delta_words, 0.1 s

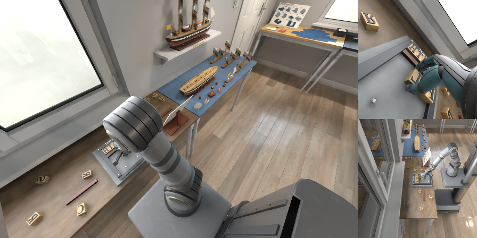R -300 660 334, -2 100 1, -78 -2 62, 43, tips 13 12 104, 18 67 106, 4 67 105. Base. Head -48 50. Camera 697, 0 76 65, 100 0 0

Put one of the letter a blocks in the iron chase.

R up 21 tipright 1 open 1t500500500i500500500m500500500 B500500500 E500500
